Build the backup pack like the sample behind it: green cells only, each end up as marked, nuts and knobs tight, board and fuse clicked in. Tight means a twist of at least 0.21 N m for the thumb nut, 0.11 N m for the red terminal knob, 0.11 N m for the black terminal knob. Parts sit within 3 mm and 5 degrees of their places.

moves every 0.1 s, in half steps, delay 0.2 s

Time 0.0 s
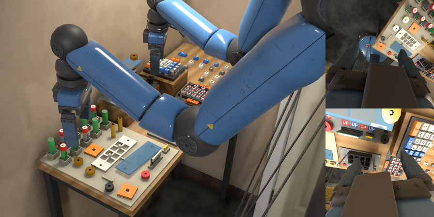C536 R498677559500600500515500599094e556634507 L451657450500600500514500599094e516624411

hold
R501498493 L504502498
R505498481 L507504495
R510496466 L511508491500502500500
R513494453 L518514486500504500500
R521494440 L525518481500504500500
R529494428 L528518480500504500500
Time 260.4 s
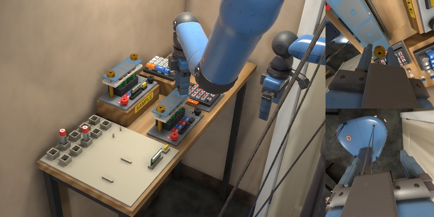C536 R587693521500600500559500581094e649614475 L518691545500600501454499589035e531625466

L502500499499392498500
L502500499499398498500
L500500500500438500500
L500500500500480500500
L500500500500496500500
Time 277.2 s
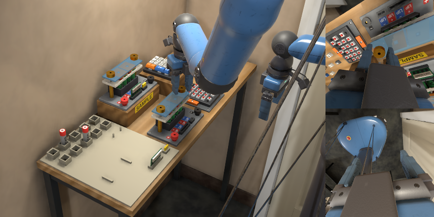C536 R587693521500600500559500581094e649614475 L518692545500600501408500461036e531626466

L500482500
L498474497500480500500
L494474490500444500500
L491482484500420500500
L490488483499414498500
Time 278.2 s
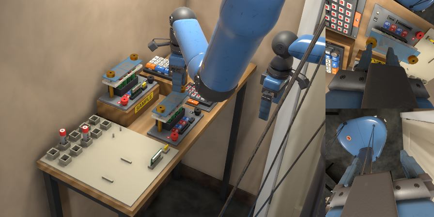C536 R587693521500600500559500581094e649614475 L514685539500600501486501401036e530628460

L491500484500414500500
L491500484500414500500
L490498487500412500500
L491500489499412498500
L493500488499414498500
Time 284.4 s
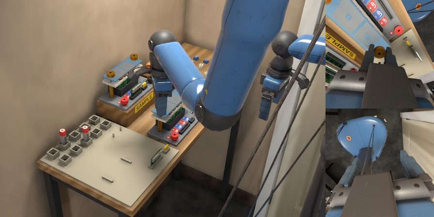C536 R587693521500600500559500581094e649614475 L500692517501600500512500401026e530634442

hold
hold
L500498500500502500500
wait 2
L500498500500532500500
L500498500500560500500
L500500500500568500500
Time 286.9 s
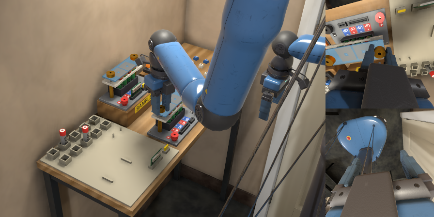C536 R587693521500600500559500581094e649614475 L500692517501600500418501443026e530634443

hold
L500498500500500500510
L500498500500500500509
hold
hold
L500494500
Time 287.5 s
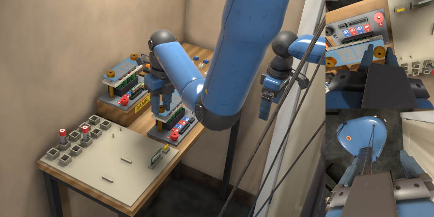C536 R587693521500600500559500581094e649614475 L500692517500600500417500444036e530634443

L500480500500498500500
L499474487500478500482
L497478463500446500500
L495490447500424500500
L495502447500414500500
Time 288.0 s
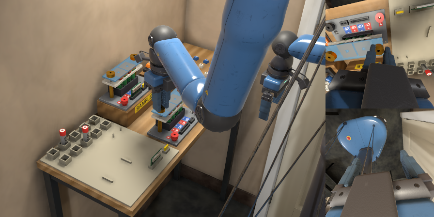C536 R587693521500600500559500581094e649614475 L500687513500600500430501429017e531635439

L496508449498410501500
L497510454498410501500
L496512456500410500500
L497512458500410500500
L496510456500410500500
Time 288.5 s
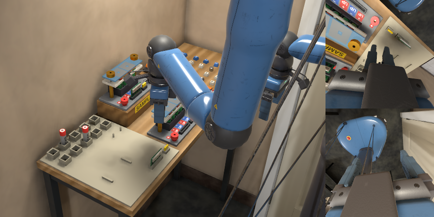C536 R587693521500600500559500581094e649614475 L499689501500600500498500400017e534636430

L496510452499410498500
L495514447499414498500
L497522442500422500500
L496526449498442501500
L497526467498474501500
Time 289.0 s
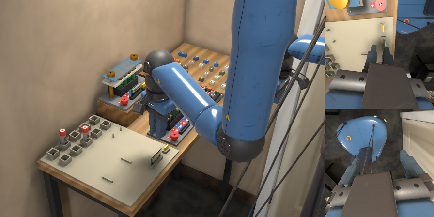C536 R587693521500600500559500581094e649614475 L498693486500600501578500438017e541636418

L498520485
hold
hold
L500500500
hold
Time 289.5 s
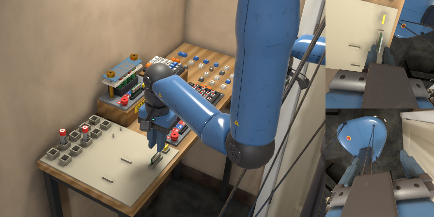C536 R587693521500600500559500581094e649614475 L497697481500600500585500447017e543636415

L502504499
L503510501
L503518501
L500524500
L500526500
L500526500
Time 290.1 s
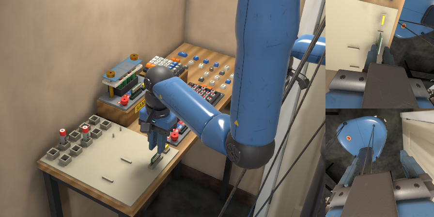C536 R587693521500600500559500581094e649614475 L498700481500600500585500447017e543636415

L500522500
L500518500
L500512500
L500506500
hold
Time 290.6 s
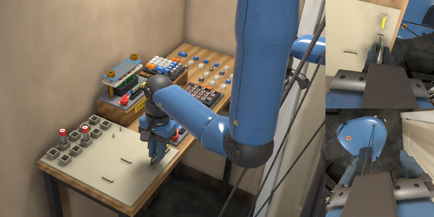C536 R587693521500600500559500581094e649614475 L498707481500600500585500447017e543636416

hold
L500498500500500500483
hold
hold
hold
hold
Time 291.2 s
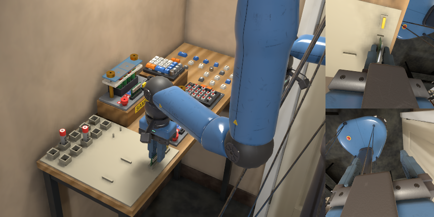C536 R587693521500600500559500581094e649614475 L498707481500600500585500447011e543636416

hold
hold
hold
L500486500
L503472505
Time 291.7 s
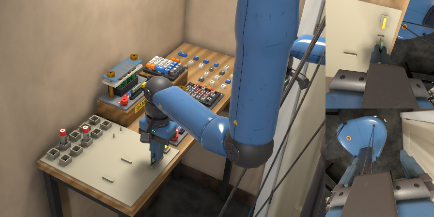C536 R587693521500600500559500581094e649614475 L498707481500600500585500447004e543636416

L517464525
L529462548
L542472570
L551488586
L553496594
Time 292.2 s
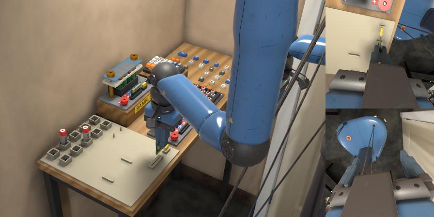C536 R587693521500600500559500581094e649614475 L504699491499600500585500447004e539636419

L554498591
L550500584
L544500574
L532498553
L521498532
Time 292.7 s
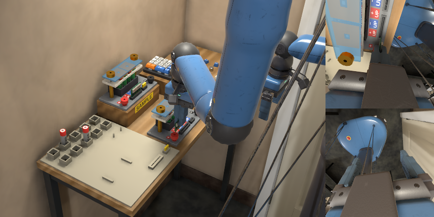C536 R587693521500600500559500581094e649614475 L518698515500600500585500447004e535635437

L508500514
L500500504
hold
hold
hold
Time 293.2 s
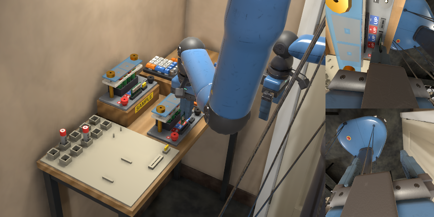C536 R587693521500600500559500581094e649614475 L521698519500600500585500447004e535635440

hold
hold
L499500498
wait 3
L500508500
L501516502
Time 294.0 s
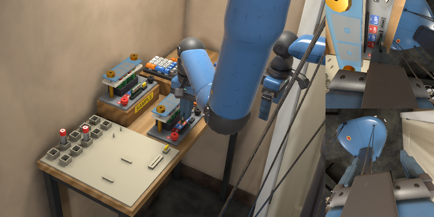C536 R587693521500600500559500581094e649614475 L520698519500600500585500447004e534635440

L501522502502500499500
L500522500
L501520497
L502518499
L502516499
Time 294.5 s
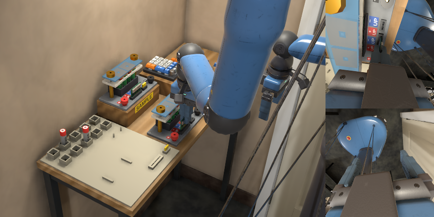C536 R587693521500600500559500581094e649614475 L520704519500600501585500447004e534635440

L501514497
L500512496
L499516494
L501516493
hold
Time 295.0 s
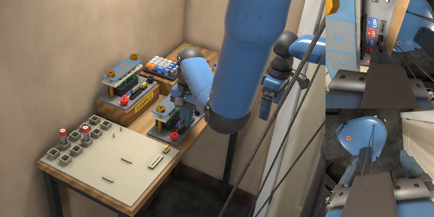C536 R587693521500600500559500581094e649614475 L521706519500600501585500447004e534634441

L500510496
L500506496
L499500498
L499496498
hold
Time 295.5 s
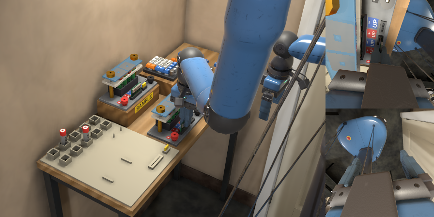C536 R587693521500600500559500581094e649614475 L521706519500600501585500447004e534635441

hold
L500500500
hold
hold
hold
L499500498500500500512
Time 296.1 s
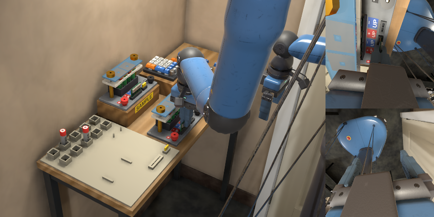C536 R587693521500600500559500581094e649614475 L521706519500600501585500447004e534634441

hold
hold
hold
hold
hold
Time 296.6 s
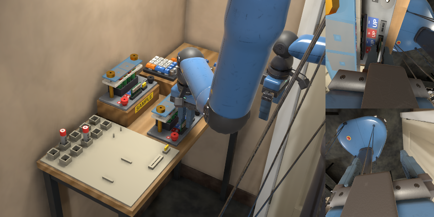C536 R587693521500600500559500581094e649614475 L521706519500600501585500447016e534635441

L500494500
L500480500
L495470491
L483466475
L469470453
